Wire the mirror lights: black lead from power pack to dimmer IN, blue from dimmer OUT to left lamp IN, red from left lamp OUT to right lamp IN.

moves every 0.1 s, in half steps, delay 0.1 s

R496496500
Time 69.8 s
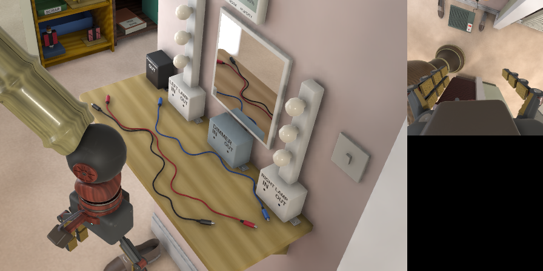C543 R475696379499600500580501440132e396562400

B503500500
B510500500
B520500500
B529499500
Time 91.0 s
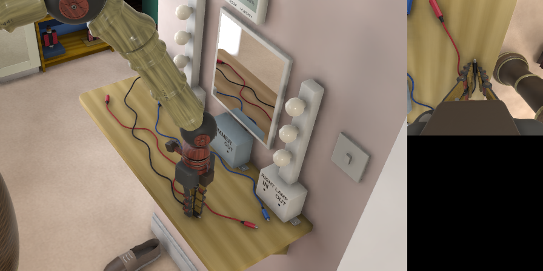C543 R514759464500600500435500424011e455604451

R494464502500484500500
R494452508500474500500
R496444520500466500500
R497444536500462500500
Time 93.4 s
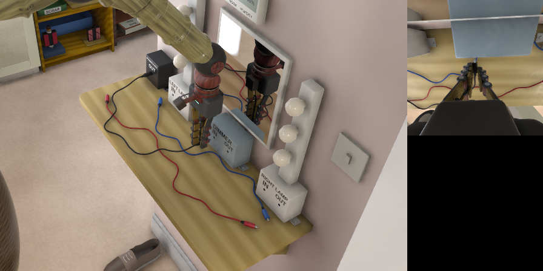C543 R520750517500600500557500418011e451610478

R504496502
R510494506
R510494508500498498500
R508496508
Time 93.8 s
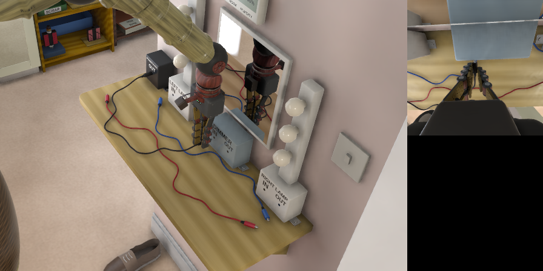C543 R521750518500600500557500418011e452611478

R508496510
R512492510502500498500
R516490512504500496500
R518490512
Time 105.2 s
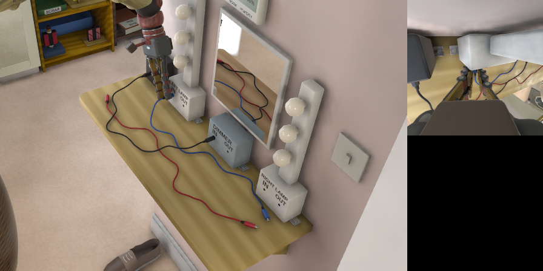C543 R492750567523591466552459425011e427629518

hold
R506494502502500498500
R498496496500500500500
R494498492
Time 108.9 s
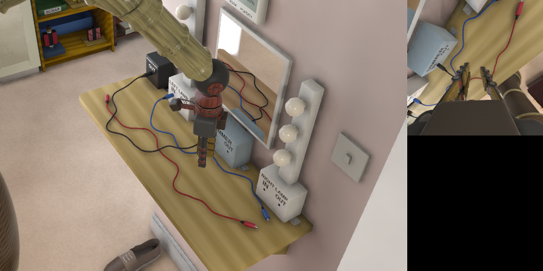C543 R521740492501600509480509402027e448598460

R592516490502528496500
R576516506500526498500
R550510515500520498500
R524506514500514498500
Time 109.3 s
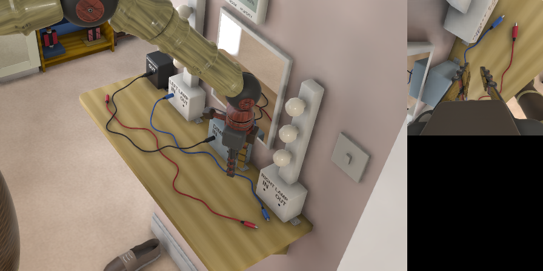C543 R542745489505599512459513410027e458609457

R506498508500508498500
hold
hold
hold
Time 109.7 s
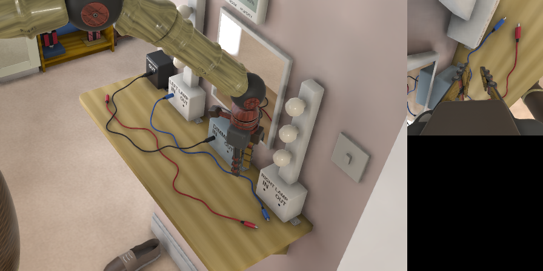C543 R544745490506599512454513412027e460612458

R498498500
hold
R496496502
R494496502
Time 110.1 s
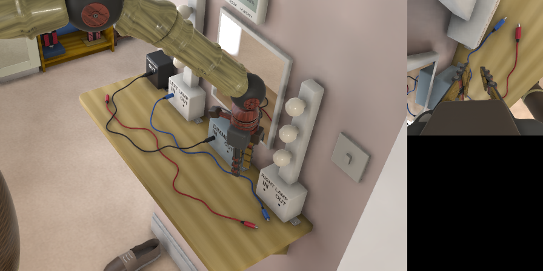C543 R545745491506599512454513412027e460612458

R494496502
hold
hold
hold
R500502502500502498490
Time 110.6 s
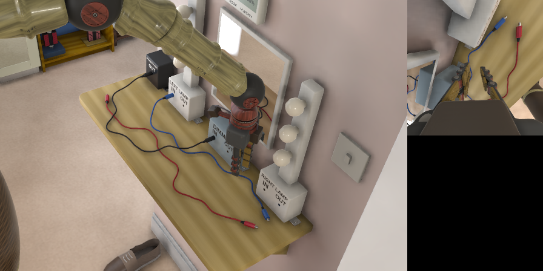C543 R544745491506599512454513412027e460612459

R504508506
R508520512498506498500
R514528518498508496500
R514534518500508496500
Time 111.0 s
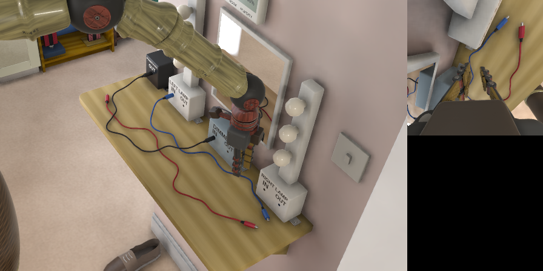C543 R545747492507599511453513413025e461615460

R512534516500506496500
R508530510500504496500
R502524504
R500514502
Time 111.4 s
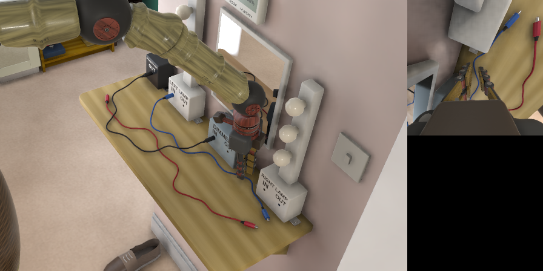C543 R549755496509599510449513415017e464622463

R498508500
R498502500
R498500500500500500482
hold
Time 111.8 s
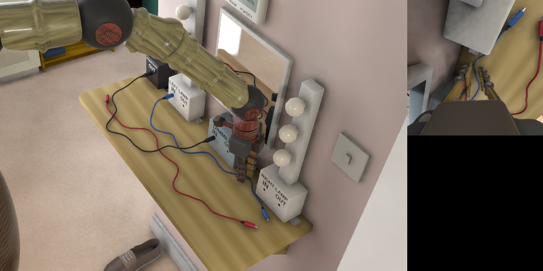C543 R550759496510599510449514415017e464624463

hold
hold
R496500500
hold
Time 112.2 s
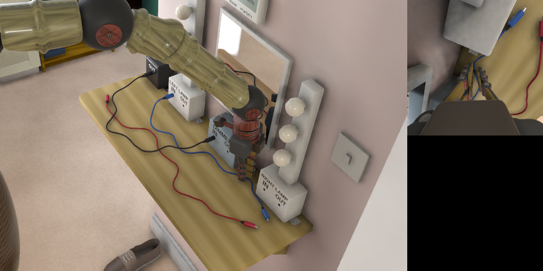C543 R550759496509599510449513415005e465625463

hold
hold
hold
R492494496
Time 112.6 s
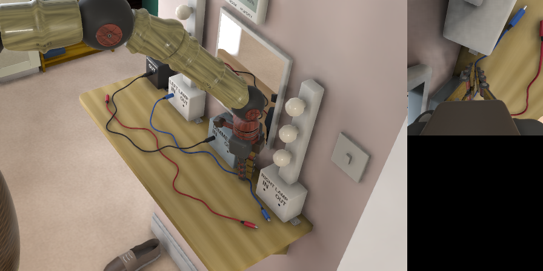C543 R550759496510599510449513415002e464625463

R484492492500502500500
R474490489498508502500
R462488485496512504500
R448490483496518506500
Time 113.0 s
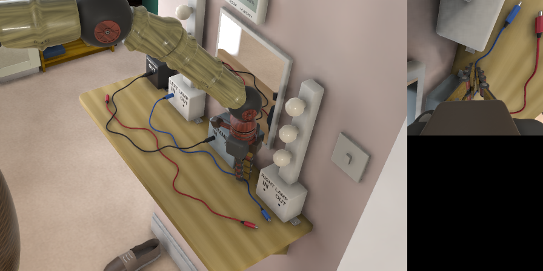C543 R547759495509599509446513417002e463622463

R442490485494520508500
R438494491494520510500
R438498499494520508500
R438500505494516506500
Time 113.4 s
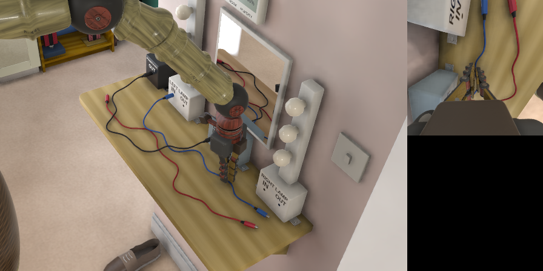C543 R536758492505600505435507424002e459616463

R440500509496514506500
R444498511496512506500
R452500509498510504500
R466500507498506502500
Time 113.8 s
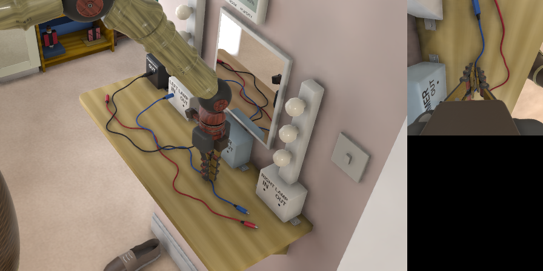C543 R523758494502600501427502432002e455612466

R478496504498504502524
R488496502
hold
hold
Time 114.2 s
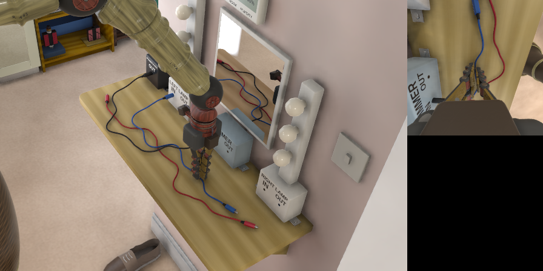C543 R518759495500600499424500435004e454611468

hold
hold
hold
hold
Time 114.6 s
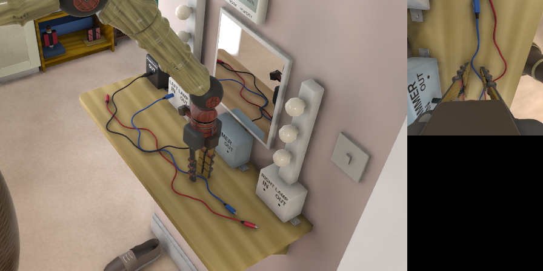C543 R518759495500600499424500435026e454611468

hold
R498490498
R502482494500500500519
R510472486500496500500
R522466478500492500500
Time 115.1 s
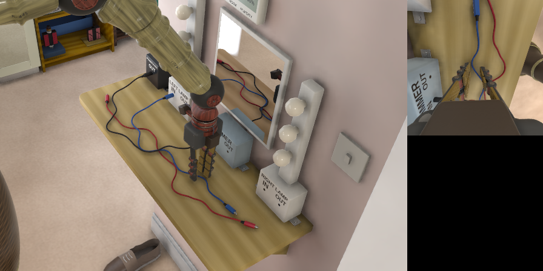C543 R519757494500600499424499435026e454610467

R537466467500486500500
R551472457500480500500
R561478449500474500500
R565482445500472498500
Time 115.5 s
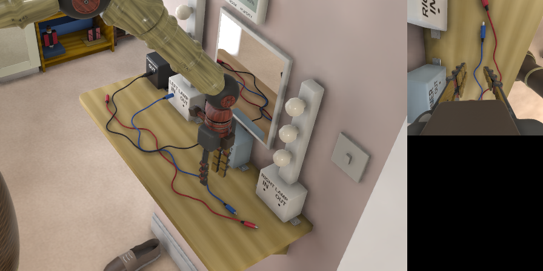C543 R527751488500600499431499427045e456609462

R559484449500474498500
R551486457500478500500
R535488469500484500500
R522490480500488498500
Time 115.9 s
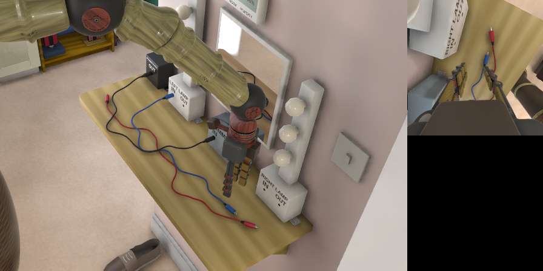C543 R541748476499600500448500415045e461613456

R508494490
hold
R496496500
hold
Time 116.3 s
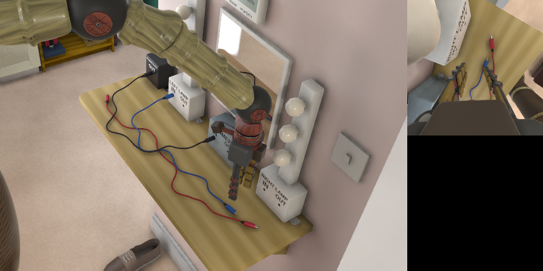C543 R544748474500600500451500413045e463614454

hold
hold
R494500496500506500476
R490504492500510500500
R486510488500516500500
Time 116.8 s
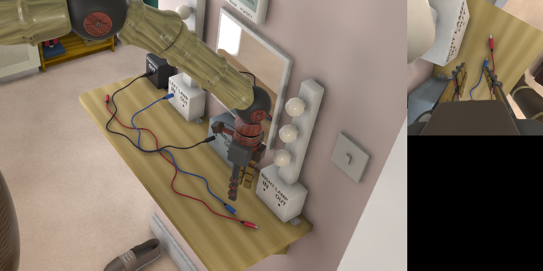C543 R544748474500600500450500414045e463614454

R482512484500522500500
R480516482500524500500
R482516484500524500500
R484516486500520500500
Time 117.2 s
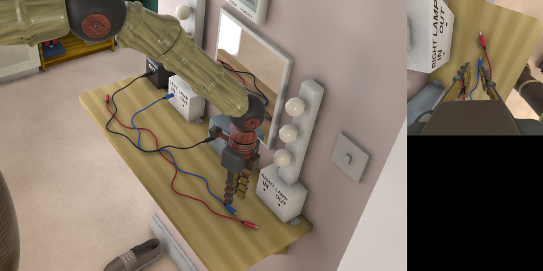C543 R540752471500600500436500423021e462614453

R486516488500516500500
R490518492500510500500
R494520496500506500500
R496516498
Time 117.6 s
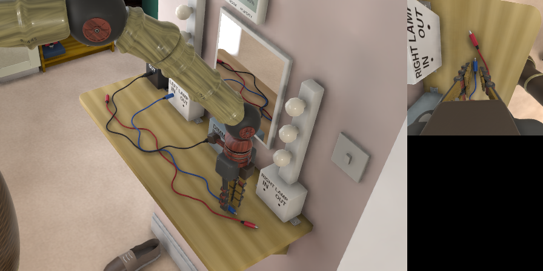C543 R538757469500600500428500430021e463615452

R496510498
R498502500
R498498500500500498490
R498498500500500498479
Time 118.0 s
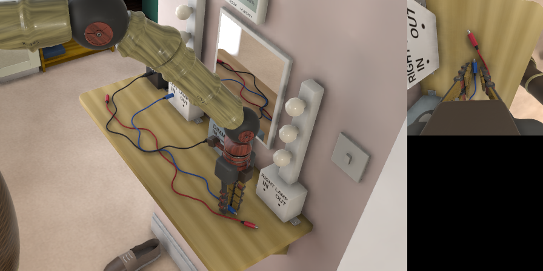C543 R538759469500600500428500431021e464617452

hold
hold
hold
R498498500
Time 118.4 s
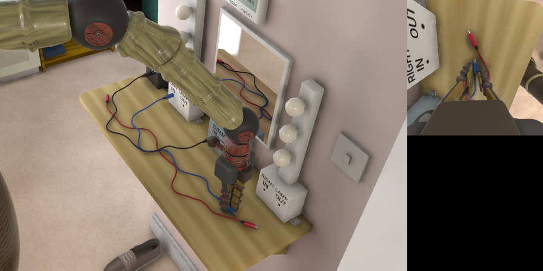C543 R538759469500600500428500431012e463617452

hold
hold
hold
R496494498
R494488498500498500500
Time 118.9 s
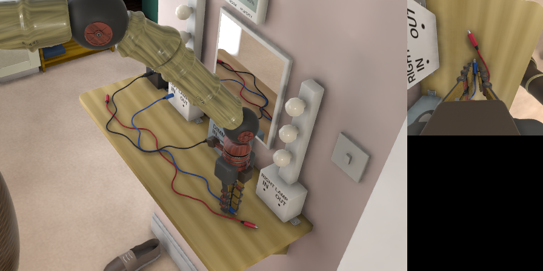C543 R538759469500600500428500431011e463617452

R492478496500488500500
R490468496500478500500
R484460496500470500500
R480456500500466500500
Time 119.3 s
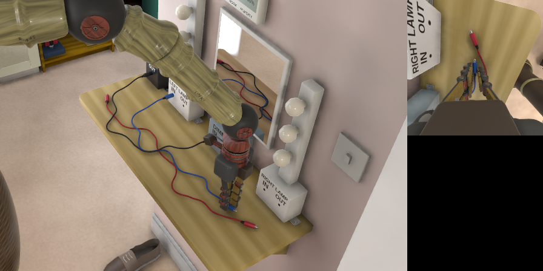C543 R537756468500600500434500425011e462614452

R474456509498464500500
R470460521498464502500
R469470533500464502500
R469482543500462500500
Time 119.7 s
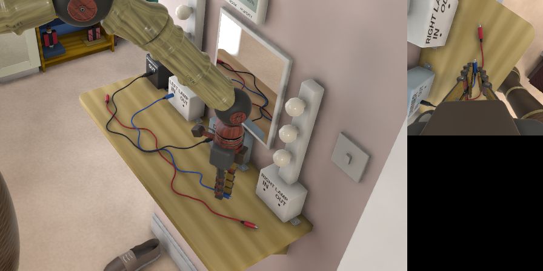C543 R532747471500600499459500409011e457606452

R471492545500462500500
R475496549500464500500
R475500549500464500500
R477504550500464500500
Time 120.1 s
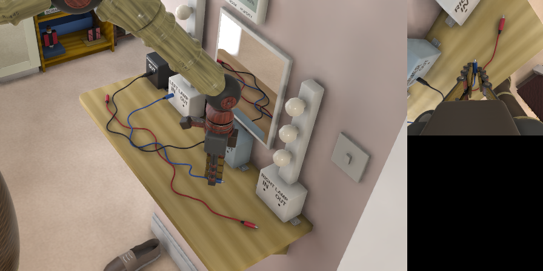C543 R526746481500600499485499401011e454603458

R481506550502462500500
R483506550502462500500
R491506550500464500500
R501506552500464500500
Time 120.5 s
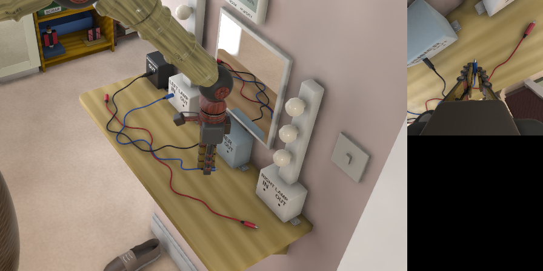C543 R523748491500600500510500401011e453605464

R511504546502464500500
R519502538502464500500
R521498526500464500500
R518498518500464498500
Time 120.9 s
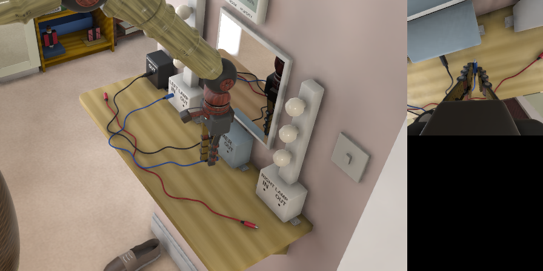C543 R526750501500600500540500408011e454609469

R510496510502472498500
R504496506500480498500
hold
hold
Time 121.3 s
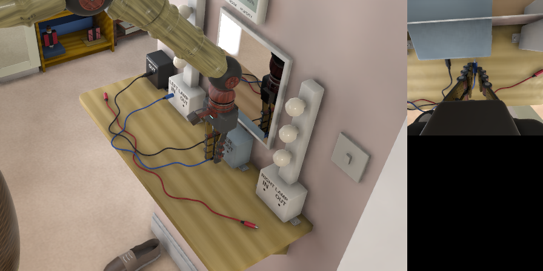C543 R529750504500600500556500417011e455612470

hold
R504496504500498500500
R508496508500496500500
R510496508
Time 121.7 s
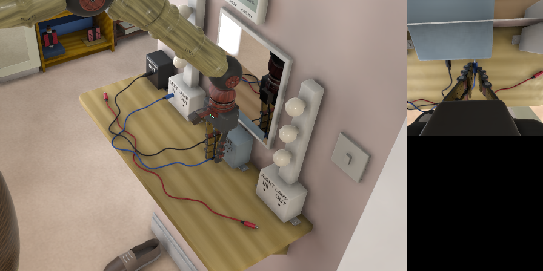C543 R530750504500600500557500418011e456612471

R510494508
R510494508502500498500
R512492510
R514490512502500496500
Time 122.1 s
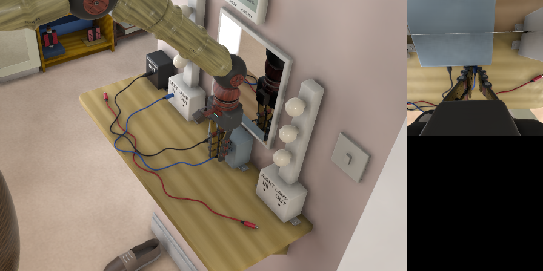C543 R532750506500600500558500419011e457614471

R518490514
R520490514504500494500
R522488514
R518488512
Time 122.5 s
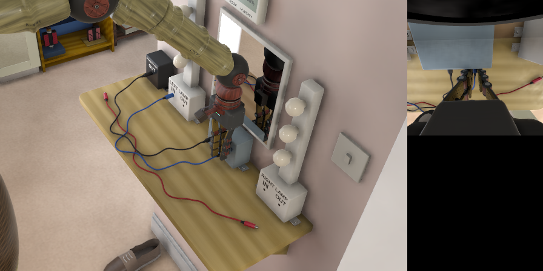C543 R533750507500600500558500419011e458617472

R518486512
R518486512504502492500
hold
hold
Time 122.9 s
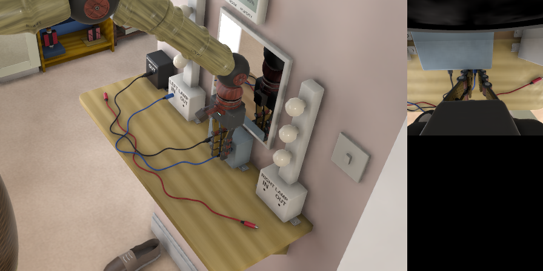C543 R534750507500600500558500419011e458617472

R506492506502500496500
R496496498500500498500
R494496496500500500500
R494498496
hold
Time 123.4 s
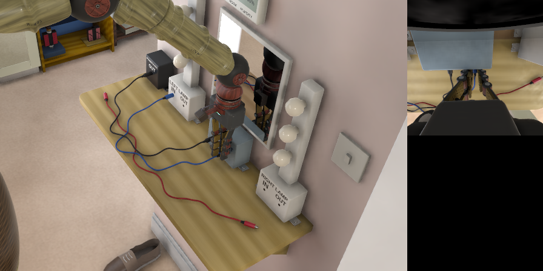C543 R534750507500600500558500419011e458616472

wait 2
R496496500
R498494502500500500517
R498496500
R496496498
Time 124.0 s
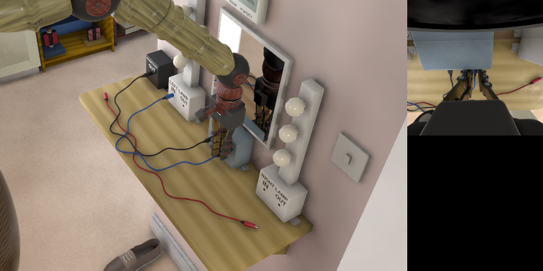C543 R534750507500600500558500419011e458616472

hold
hold
hold
hold
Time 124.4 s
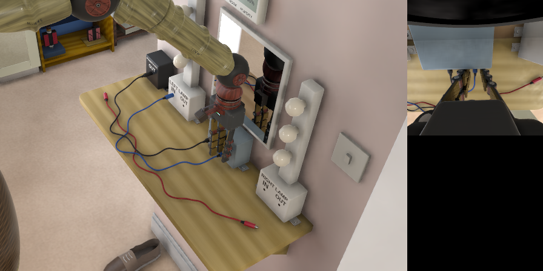C543 R533750507500600500558500419028e457616472

R494490496
R488482492500504500500
R480470482500516500500
R475462472500528500517
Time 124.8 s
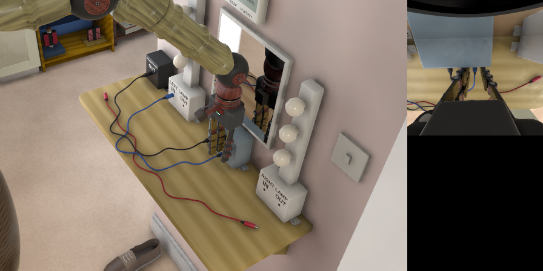C543 R533749506500600500557500418028e457614471

R477456452500534500500
R481458430500536500500
R496464414500538500500
R512474406500538500500
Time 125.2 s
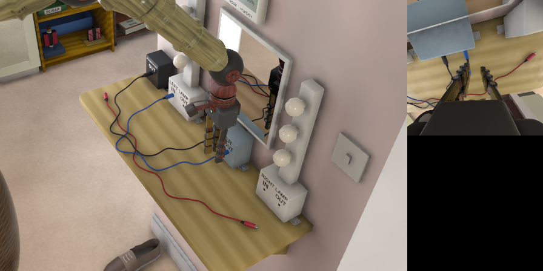C543 R528741496501600500537500407030e453604465

R528484403500538502500
R536490403500538502500
R542496407498538500500
R546498413498538500500
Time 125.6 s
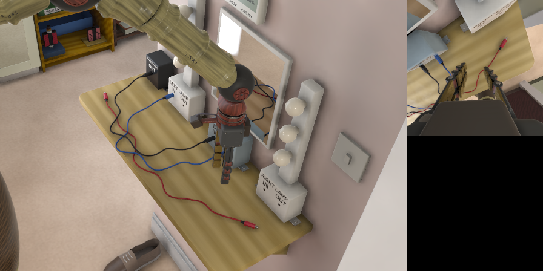C543 R534737476500600501509501400045e455602454

R548504423498538500500
R549510433500538498500
R541520453500538498500
R529524473498538498500
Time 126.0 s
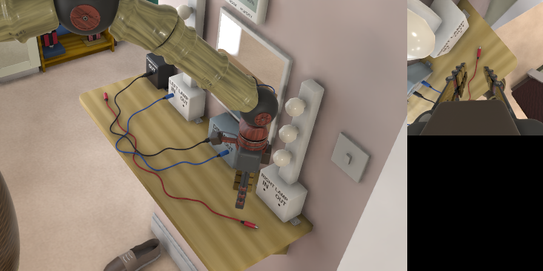C543 R545739459500600500480500402045e461607445

R516520492498530498500
R504512500500520498500
R498504502500510498500
hold
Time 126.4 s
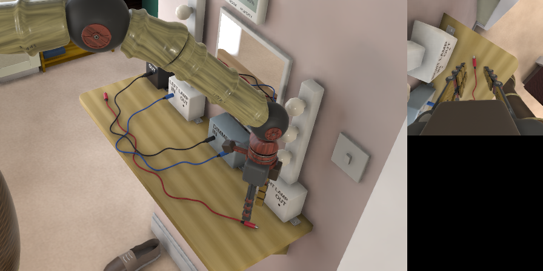C543 R550744455500600500460500409045e465613444

R498496500500500500500
hold
hold
R496504500500498500477
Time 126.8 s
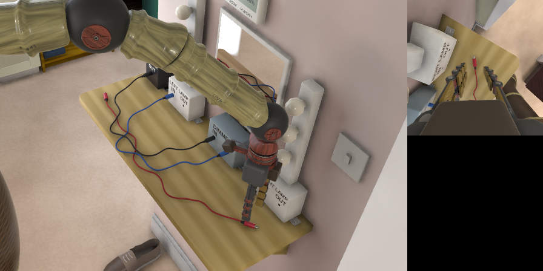C543 R550744456500600500457500410045e465614444

R494514500500496500500
R492530502500494500500
R492540502500492500500
R494540502500492498500
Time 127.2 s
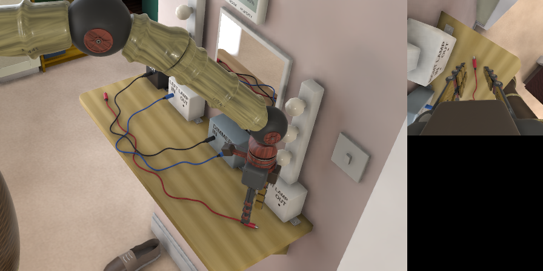C543 R550748456500600500459500409045e466616444

R496534502500492498500
R494526500
R496520500
R498512500
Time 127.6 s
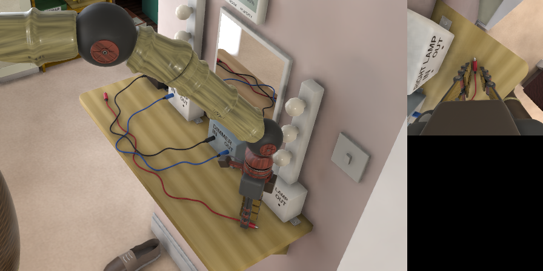C543 R549757456500600500464500407022e468621445

R496508500
R498502500
hold
hold
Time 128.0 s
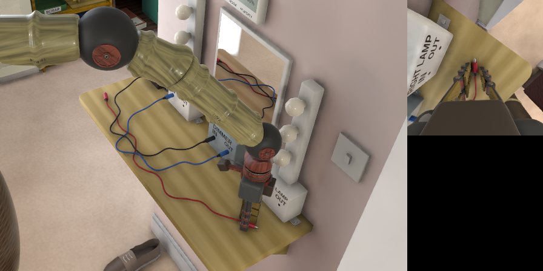C543 R549759456500600500464500407022e468623445

R496500498500500500490
R496500498500500500490
R496500498500500500490
hold
hold
